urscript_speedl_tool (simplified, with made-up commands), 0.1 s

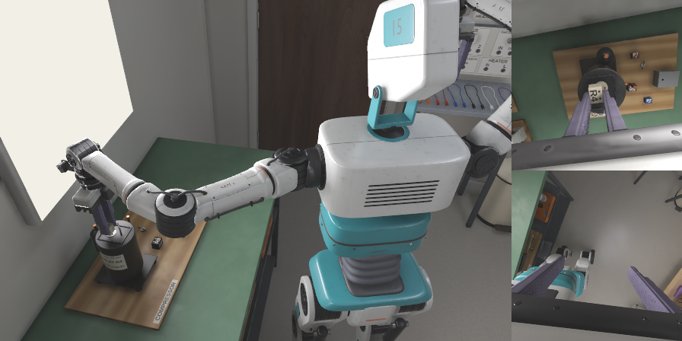R 510 555 1088, 0 100 0, 99 0 10, 128. L -420 858 786, 0 100 0, 22 0 98, 24. Base. Camera 1090, 0 64 77, 100 0 0

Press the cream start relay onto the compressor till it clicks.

right: speedl(in_tool([0.000, 0.000, 0.000, 0.00, 0.00, 0.00]), a=5)
right: rq_move(0)
left: speedl(in_tool([0.006, 0.000, 0.030, 0.00, 0.00, 0.00]), a=5)
left: rq_move(229)
set_base([0.000, 0.000, 0.00])
